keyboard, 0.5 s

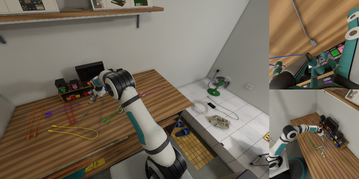R -314 716 675, -15 94 31, -40 -34 85, 43, tips 0 28 100, 111 -36 130, 18 25 146, -18 24 147, -110 -36 130. Base. Camera 783, 0 68 73, 100 0 0

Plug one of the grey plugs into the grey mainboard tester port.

> d2 f31 s5 e1 l1
